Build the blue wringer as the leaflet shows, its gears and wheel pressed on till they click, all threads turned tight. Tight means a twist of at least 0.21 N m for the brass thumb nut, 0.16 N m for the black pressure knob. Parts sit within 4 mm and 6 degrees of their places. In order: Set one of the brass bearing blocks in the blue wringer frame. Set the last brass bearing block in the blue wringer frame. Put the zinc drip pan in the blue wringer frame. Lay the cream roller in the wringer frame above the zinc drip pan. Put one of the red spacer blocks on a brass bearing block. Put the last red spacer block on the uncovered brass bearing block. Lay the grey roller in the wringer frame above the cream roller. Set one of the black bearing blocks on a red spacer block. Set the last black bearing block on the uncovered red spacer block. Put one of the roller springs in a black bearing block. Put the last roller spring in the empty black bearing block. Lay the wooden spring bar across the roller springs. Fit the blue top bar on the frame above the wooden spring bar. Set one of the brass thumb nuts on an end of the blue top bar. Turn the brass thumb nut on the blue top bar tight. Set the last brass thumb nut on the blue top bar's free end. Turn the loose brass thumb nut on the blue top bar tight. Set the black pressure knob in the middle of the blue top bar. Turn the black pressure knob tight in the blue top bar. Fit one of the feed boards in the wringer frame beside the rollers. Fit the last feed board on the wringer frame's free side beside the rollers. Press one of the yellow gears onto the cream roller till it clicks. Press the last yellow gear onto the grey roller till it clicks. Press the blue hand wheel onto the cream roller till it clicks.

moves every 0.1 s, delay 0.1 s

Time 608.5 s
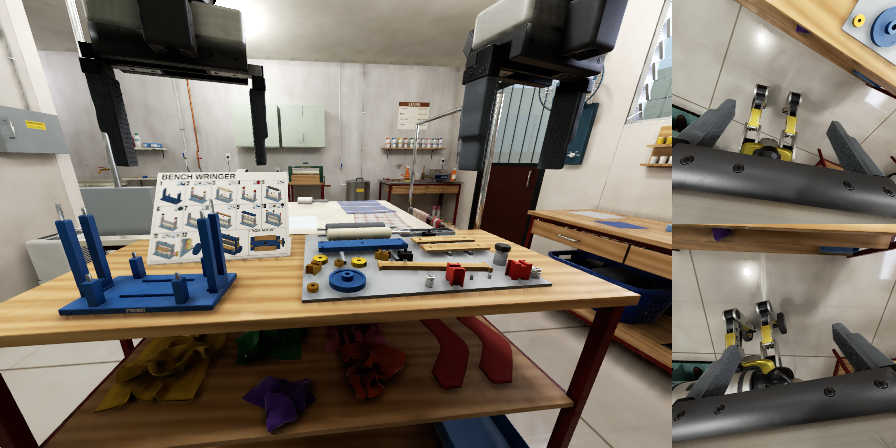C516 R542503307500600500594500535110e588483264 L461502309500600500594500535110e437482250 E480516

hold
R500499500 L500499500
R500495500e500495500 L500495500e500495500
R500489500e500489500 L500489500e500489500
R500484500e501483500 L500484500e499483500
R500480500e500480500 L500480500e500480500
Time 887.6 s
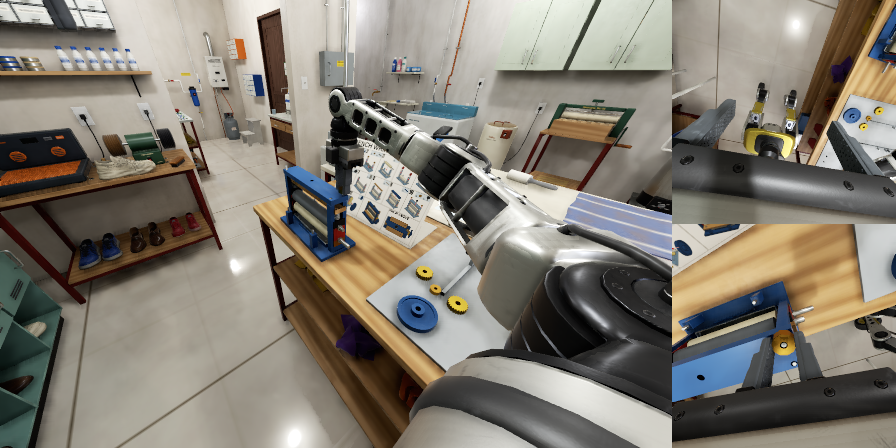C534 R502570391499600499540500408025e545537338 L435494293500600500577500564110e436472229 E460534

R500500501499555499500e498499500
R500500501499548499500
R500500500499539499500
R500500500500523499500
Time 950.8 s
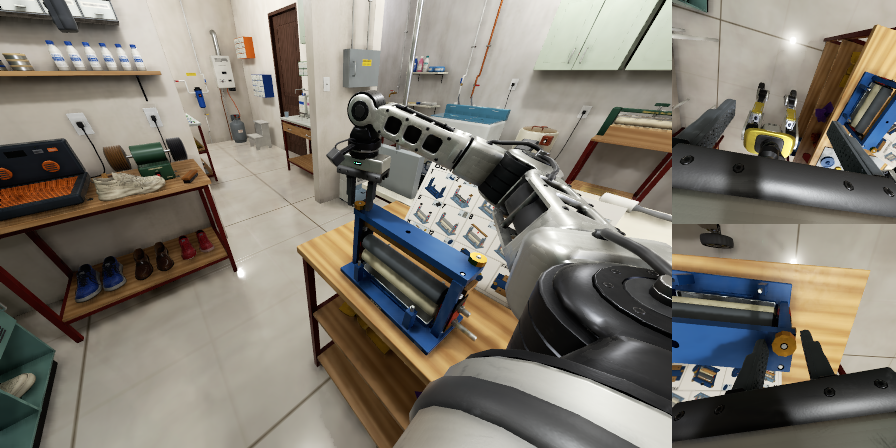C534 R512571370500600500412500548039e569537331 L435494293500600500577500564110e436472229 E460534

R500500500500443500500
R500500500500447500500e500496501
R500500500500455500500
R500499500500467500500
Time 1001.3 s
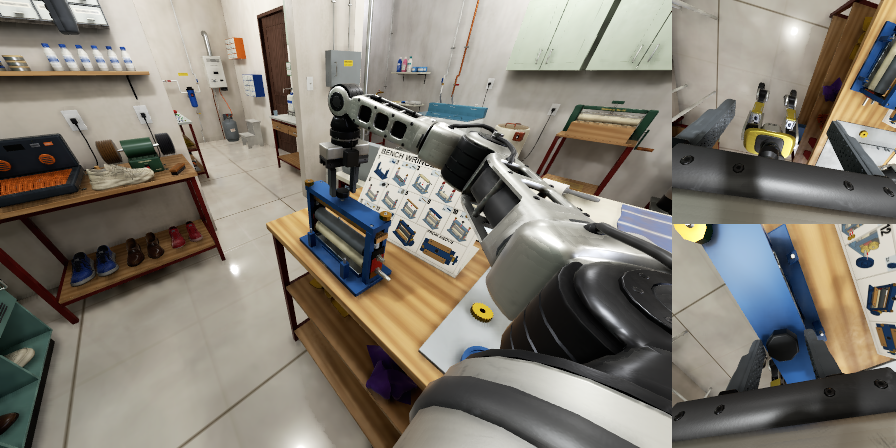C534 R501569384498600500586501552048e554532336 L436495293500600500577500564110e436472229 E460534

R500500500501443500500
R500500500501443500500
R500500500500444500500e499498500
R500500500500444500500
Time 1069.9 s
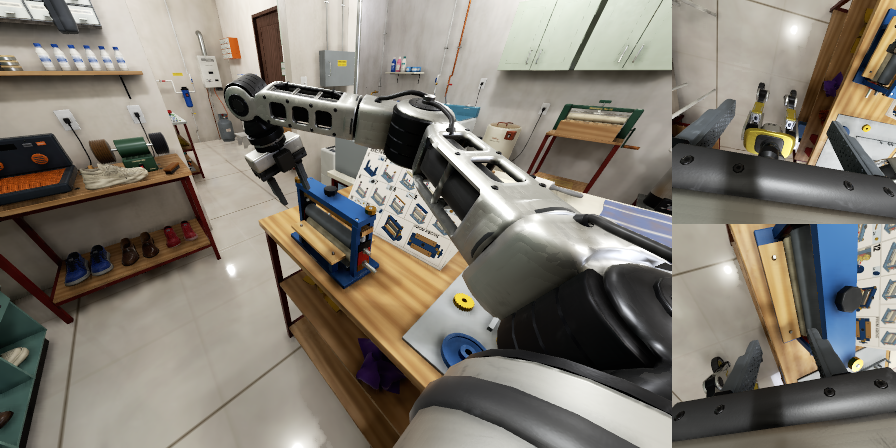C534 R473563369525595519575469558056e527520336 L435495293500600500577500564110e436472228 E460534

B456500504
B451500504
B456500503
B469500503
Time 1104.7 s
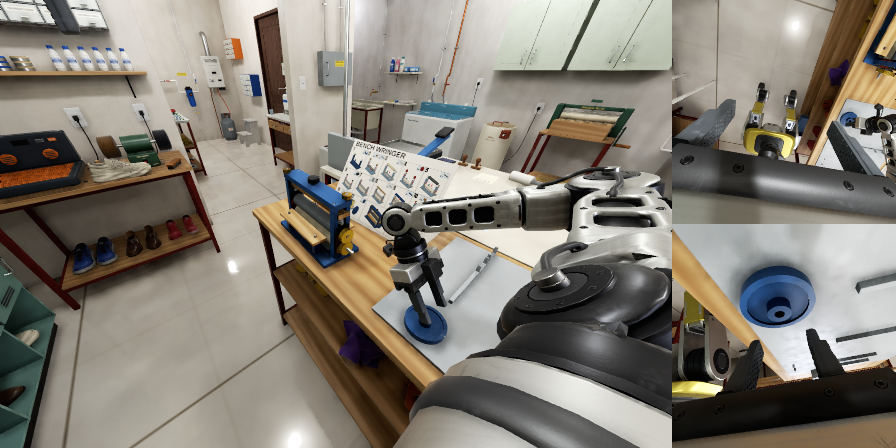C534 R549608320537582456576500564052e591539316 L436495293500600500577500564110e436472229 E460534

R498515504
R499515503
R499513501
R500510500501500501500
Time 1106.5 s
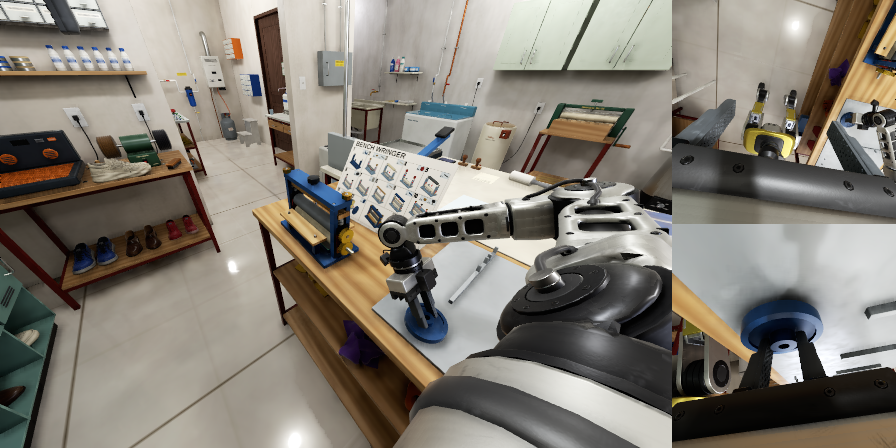C534 R549616321537582456577500564029e589544317 L436495293500600500577500564110e436472229 E460534

R499459501
R496459504503501503500
R493466508507501506500
R490483512511501509500
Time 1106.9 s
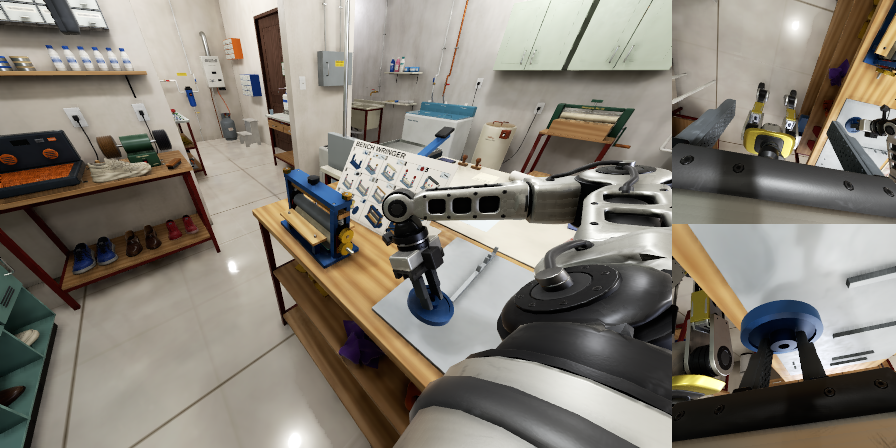C534 R548600322534585459577500564029e592537315 L436495293500600500577500564110e436472229 E460534

R487500515514500511500
R485509517515500512500
R485509517515501512500
R486508517515501512500
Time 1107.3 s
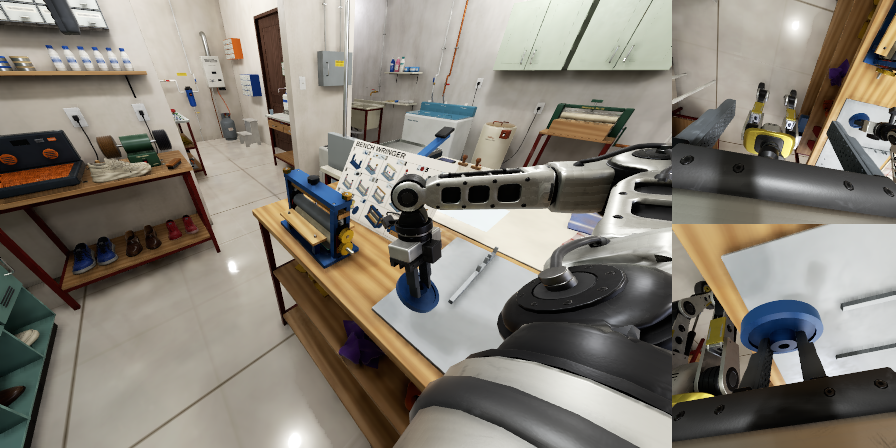C534 R542600329519595477577500563029e595531312 L436495293500600500577500564110e436472229 E460534

R486508517515500512500
R486507517515500512500
R485507517516501512500
R485506517516501513500
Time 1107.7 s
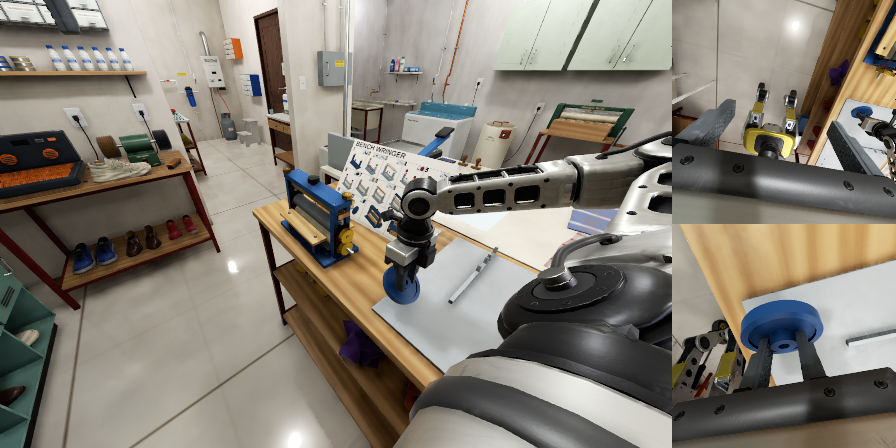C534 R536603336502600499578499563029e597525308 L436495293500600500577500564110e436472229 E460534

R486506517515500513500
R486506517515500512500
R486506518516501512500e502500496
R485505517516501512500
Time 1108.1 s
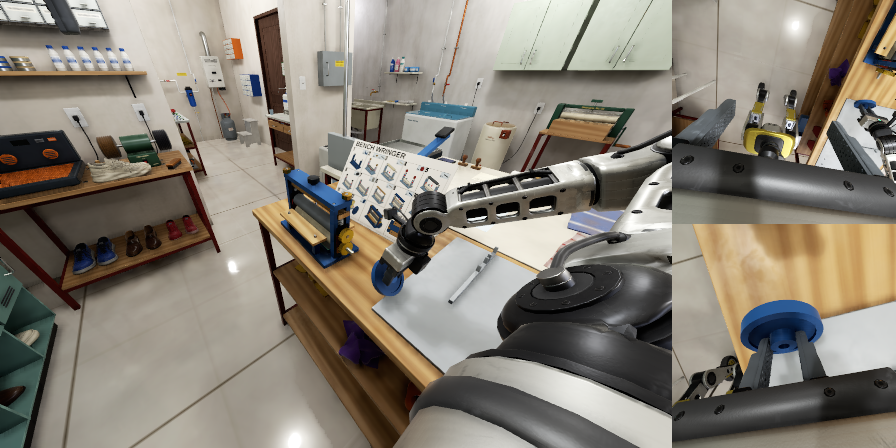C534 R530606343484596522579499562029e598522305 L436495293500600500577500564110e436472229 E460534

R485504517515501512500
R486504516515500512500
R486504517516500513500
R486503517516500513500
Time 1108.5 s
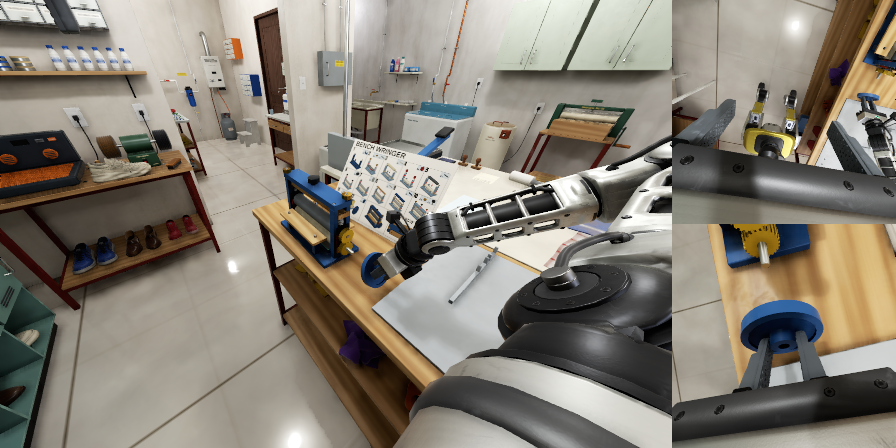C534 R524608351468585543579499561029e599523305 L436495293500600500577500564110e436472229 E460534

R486502517515501512500
R487502516515501511500
R488502514514501510500
R491501511511500508500
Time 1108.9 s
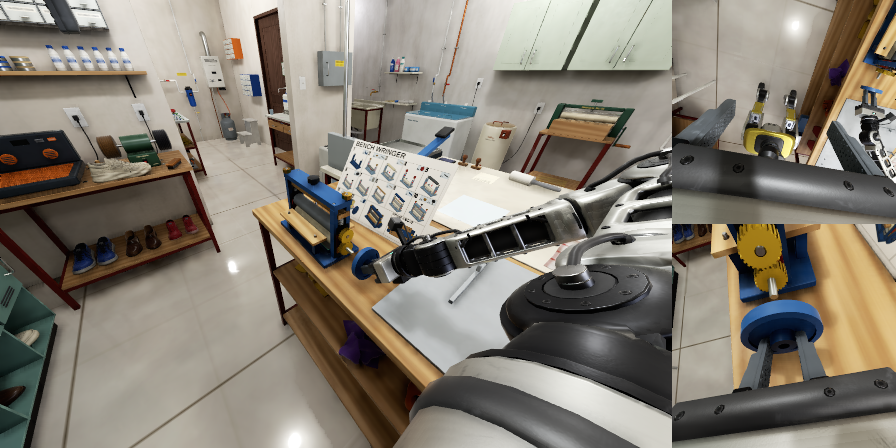C534 R518610357455567559580500560029e598529307 L436495293500600500577500564110e436472229 E460534

R494500507507500506500
R497499503504500503500
hold
R500499501
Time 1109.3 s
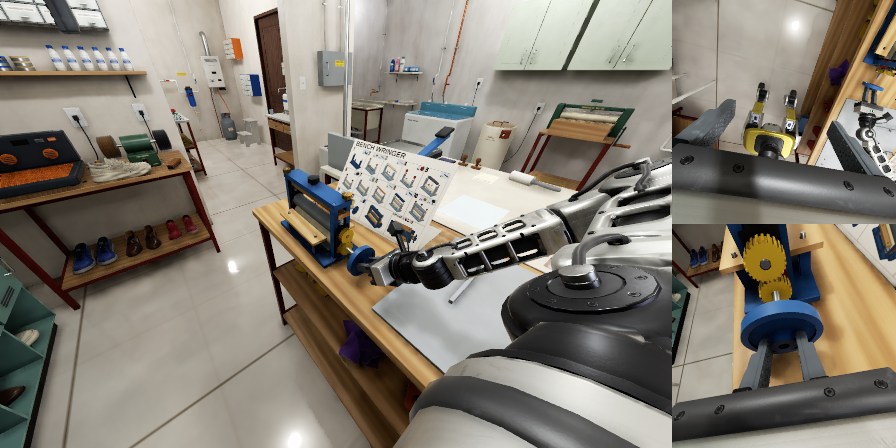C534 R516610360451558565580500560029e597533309 L436495293500600500577500564110e436472229 E460534

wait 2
R497499503501500501500
R495499506
R494499508
R494499507
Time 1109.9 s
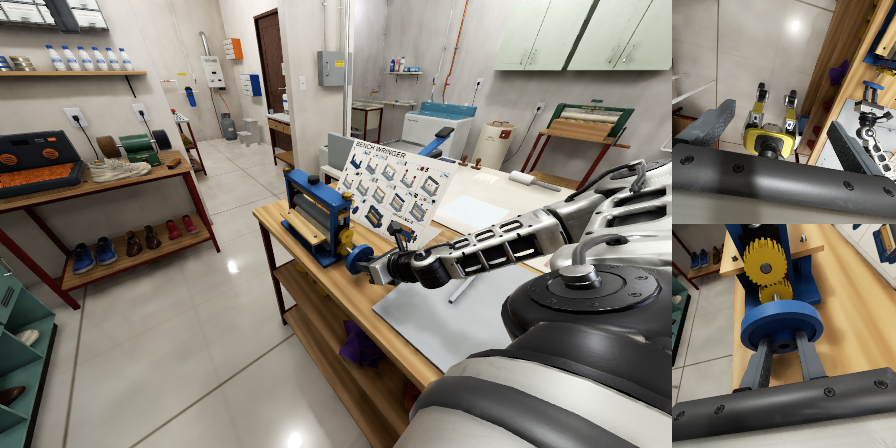C534 R515610361451557565580500560029e596534310 L436495293500600500577500564110e436472229 E460534

R496499504
hold
hold
R500499500
R499499502
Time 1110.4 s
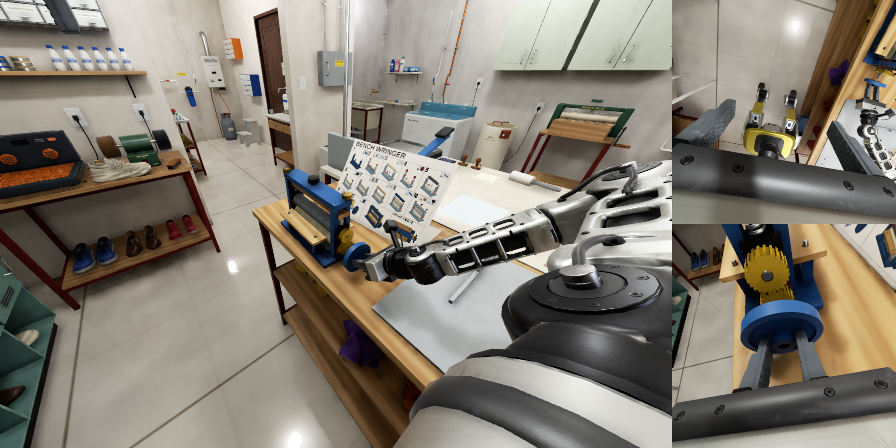C534 R513610363451557565580500560029e595535311 L436495293500600500577500564110e436472229 E460534

R498499504
R497500504
R496500504
R496500504
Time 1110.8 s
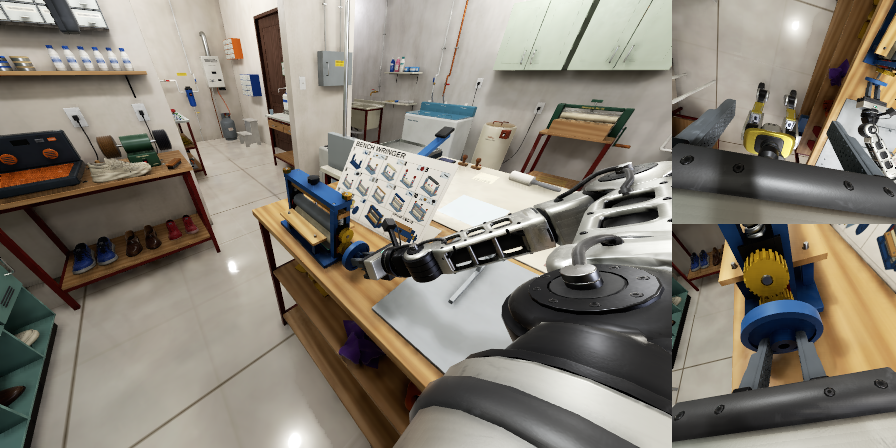C534 R512610365451557565580500560029e595535311 L436495293500600500577500564110e436472229 E460534

R497499504
R497499504
R497499504
R497499504
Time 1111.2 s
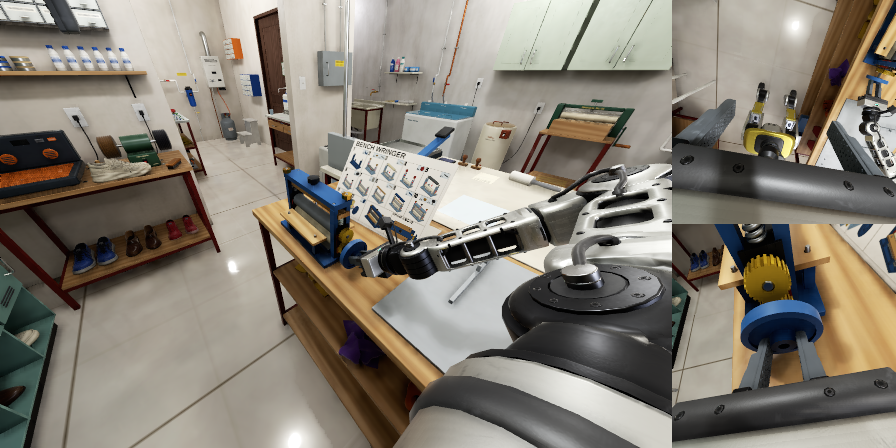C534 R511610366451557565580500560029e594536313 L436495293500600500577500564110e436472229 E460534

R497499505
R496500505
R496500504
R497499504
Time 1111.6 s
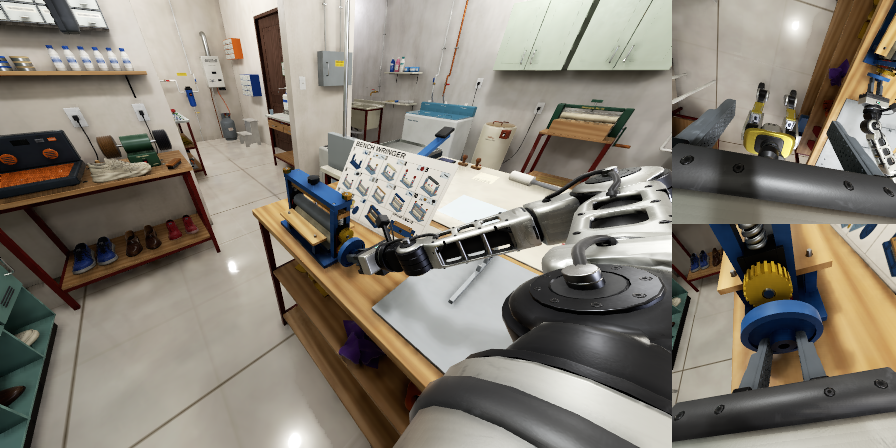C534 R509610368451557565580500560029e593538314 L436495293500600500577500564110e436472229 E460534

R497499504
R497499504
R497499504
R497499504
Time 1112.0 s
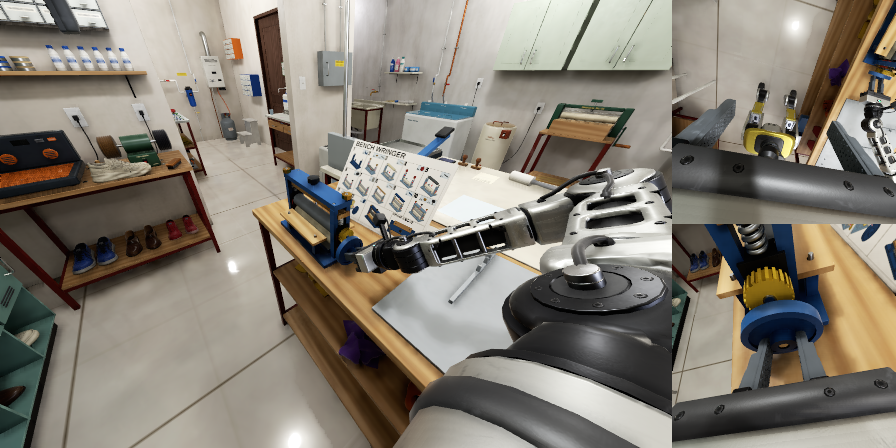C534 R508610370451557565580500560029e592539315 L436495293500600500577500564110e436472229 E460534

R496499505
R496500506
R496499506
R494499508501500500500
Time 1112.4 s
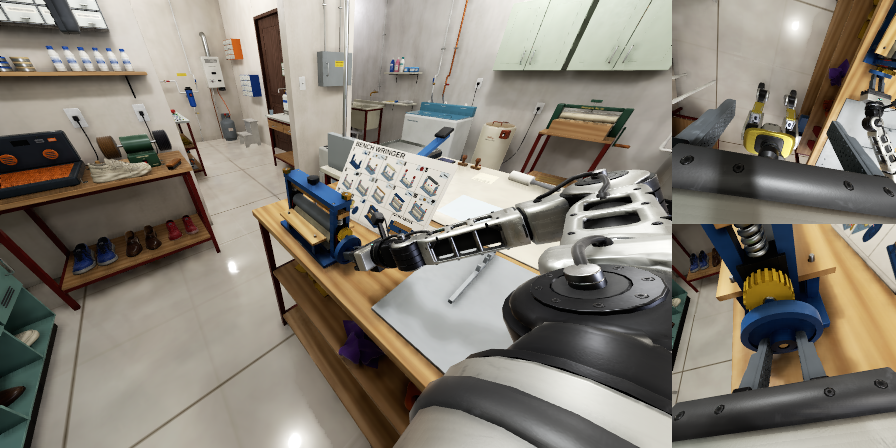C534 R507610371451557565580500560029e591539316 L436495293500600500577500564110e435472229 E460534

R493499510
R492499511
R491499513
R499501501500500500500
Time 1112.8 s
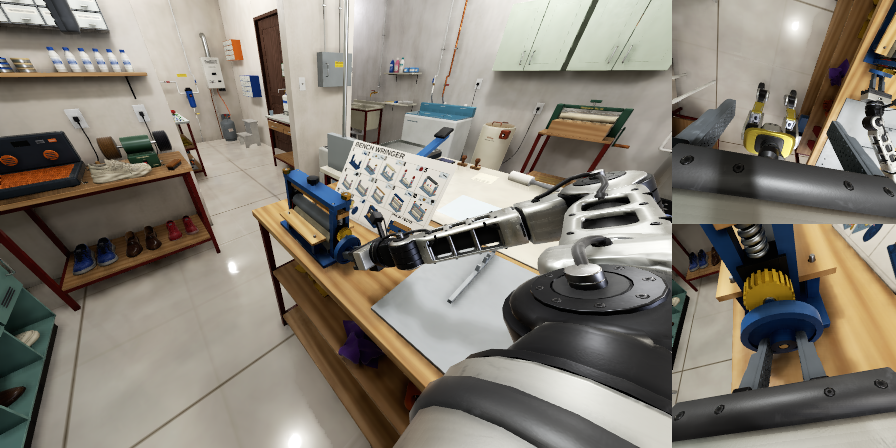C534 R506610372451558565580500560029e591540316 L436494293500600500577500564110e435472230 E460534

R499500502501500500500
hold
hold
R499500502 L500500501
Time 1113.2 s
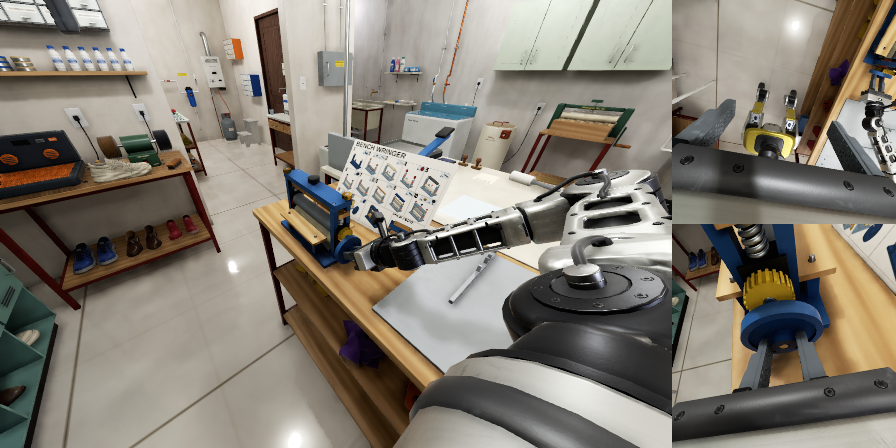C534 R507610371451558565580500560029e591539315 L436495293500600500577500564110e435472229 E460534

hold
R499500502
R500500501501500501500
R501499499
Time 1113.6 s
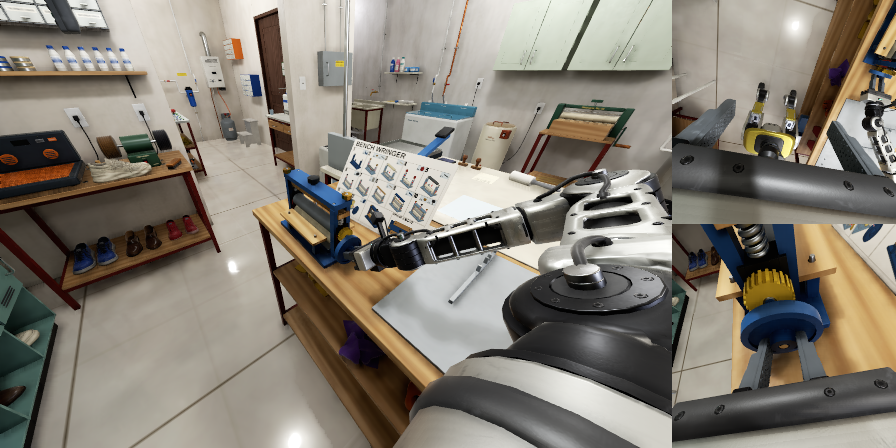C534 R507610371451558565580500560029e591539315 L436495293500600500577500564110e436472229 E460534

R503499497
R504499495
R505499495
R504499495
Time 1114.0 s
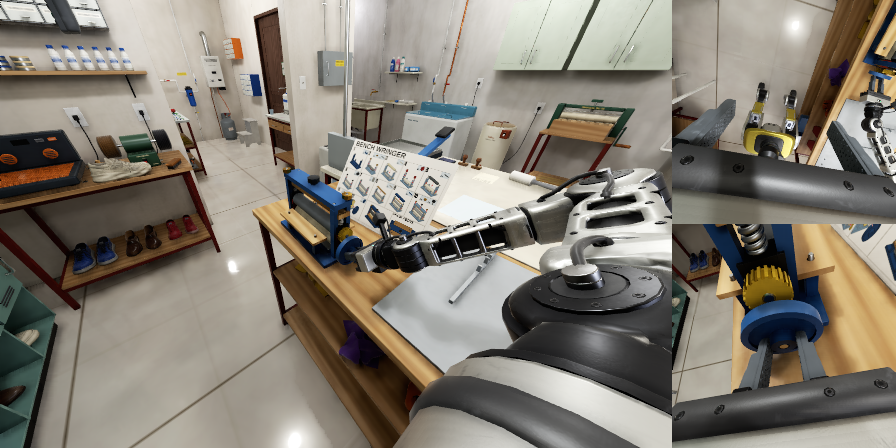C534 R508610370451557565580500560029e592539314 L436495293500600500577500564110e436472229 E460534

R504499495
hold
hold
R502500498
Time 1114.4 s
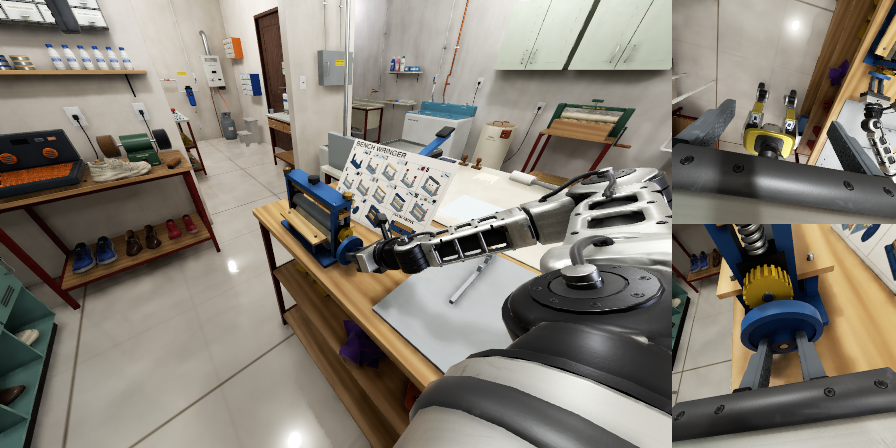C534 R508610370451557566580500560029e593538314 L436495293500600500577500564110e436472229 E460534

R500499500
R500499501
R499500501500500500515
hold
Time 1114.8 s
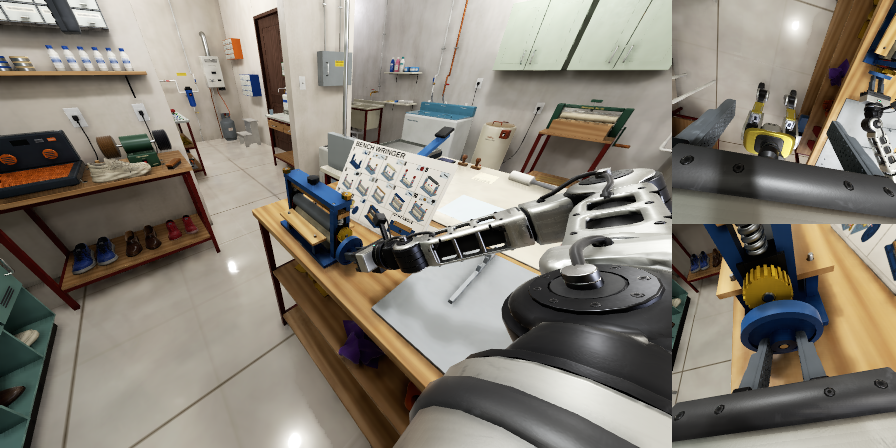C534 R508610370450557565580500560029e592539315 L436495293500600500577500564110e436472229 E460534

hold
hold
R500500499
R504500494
R510501487
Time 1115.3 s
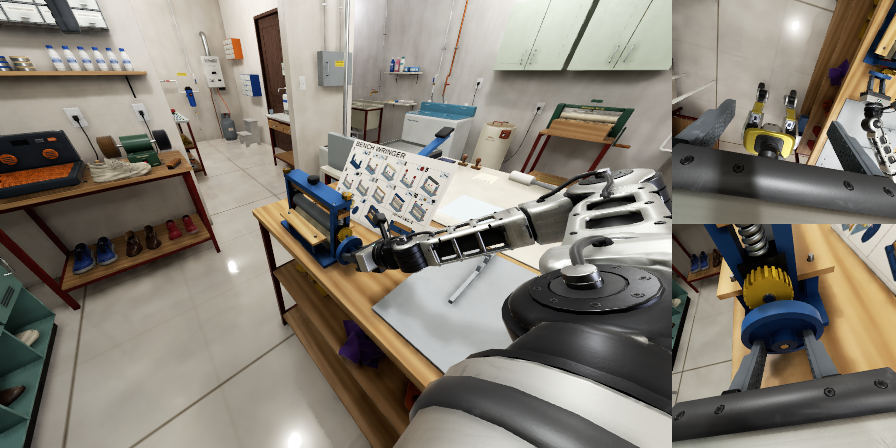C534 R508610370450557566580500560044e592539315 L436495293500600500577500564110e436472229 E460534

R515501480500500499500
R517499477500500499540
R518494476500500500540
R518486476500500500540
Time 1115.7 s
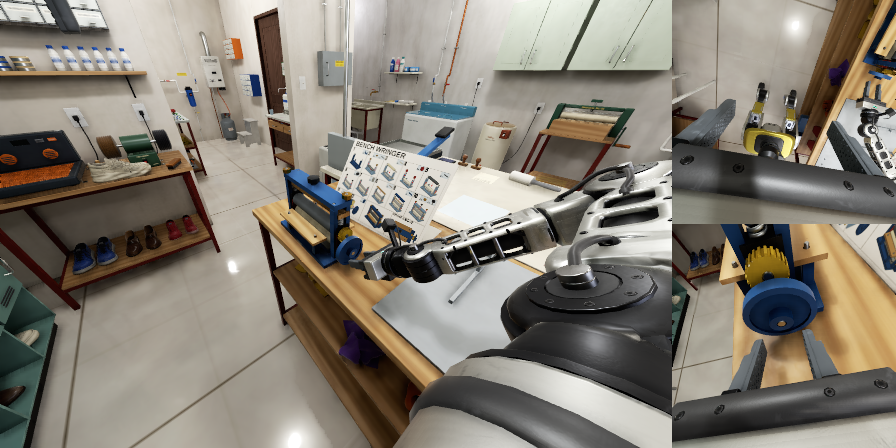C534 R513610363451557566580500560050e595534311 L436495293500600500577500564110e436472229 E460534

R516473478500500500529
R514463481
R510459487
R505460493
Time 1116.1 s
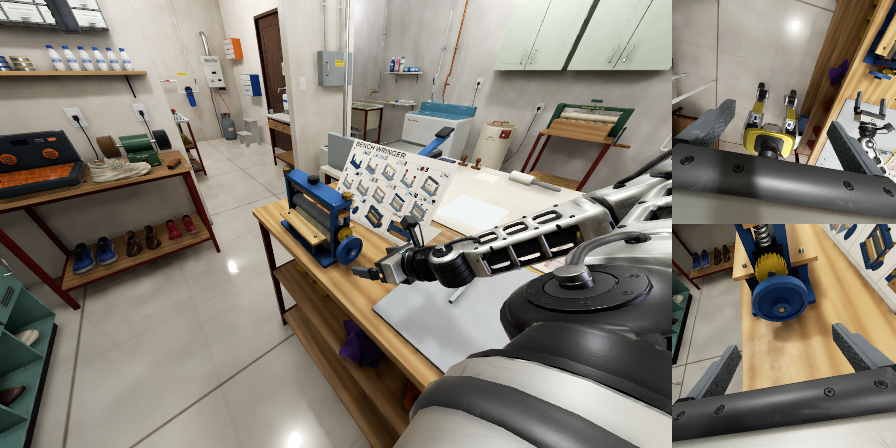C534 R520599353451557566580500560110e601523301 L436495293500600500577500564110e436472229 E460534

R502469497
R500479499
R500490500 L500500500
hold
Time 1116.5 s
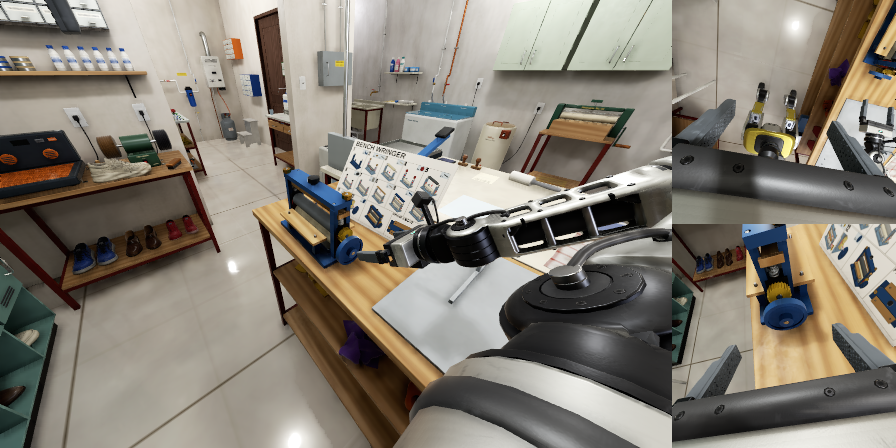C534 R522586351451557566580499560110e603512292 L436495293500600500577500564110e436472229 E460534

R500500501
hold
hold
hold
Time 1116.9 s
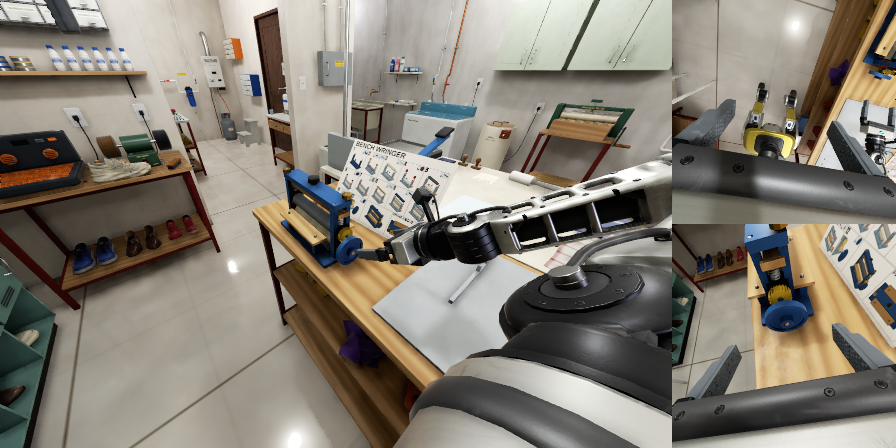C534 R522585351451557566580500560110e603512292 L436495293500600500577500564110e436472229 E460534

hold
hold
hold
hold
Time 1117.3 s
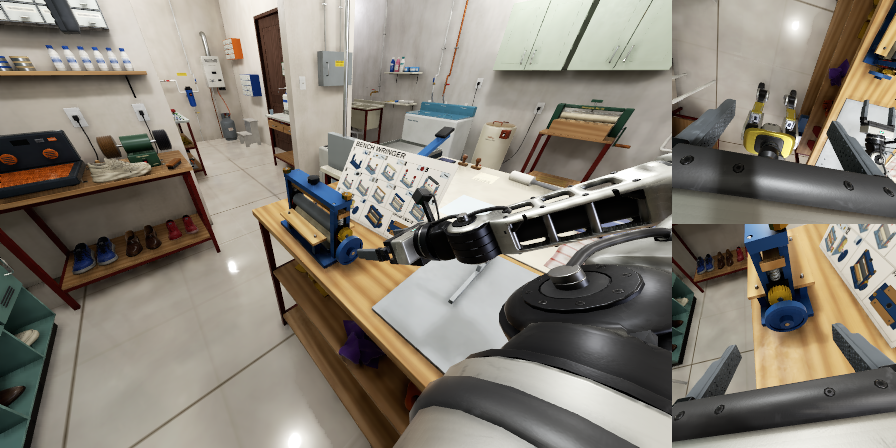C534 R522585351451557566580500560110e603512292 L436495293500600500577500564110e436472229 E460534

done
